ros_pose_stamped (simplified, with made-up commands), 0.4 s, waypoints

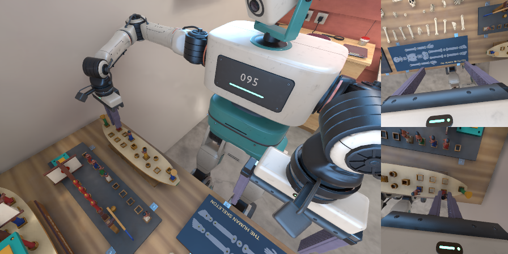R 332 -442 94, 0 -4 -100, 0 -100 4, 18. L 371 190 266, 0 0 -100, 0 -100 0, 128. Base. Camera 560 134 644, -55 -42 -72, -63 78 3
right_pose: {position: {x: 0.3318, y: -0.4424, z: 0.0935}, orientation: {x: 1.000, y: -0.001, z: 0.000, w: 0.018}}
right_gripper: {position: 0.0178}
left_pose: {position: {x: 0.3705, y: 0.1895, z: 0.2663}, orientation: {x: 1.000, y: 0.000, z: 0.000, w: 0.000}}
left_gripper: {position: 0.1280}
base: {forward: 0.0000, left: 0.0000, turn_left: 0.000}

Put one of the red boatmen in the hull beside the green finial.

right_pose: {position: {x: 0.3317, y: -0.4426, z: 0.0896}, orientation: {x: 1.000, y: -0.001, z: 0.001, w: 0.017}}
right_gripper: {position: 0.0288}
base: {forward: 0.0000, left: -0.0001, turn_left: 0.000}
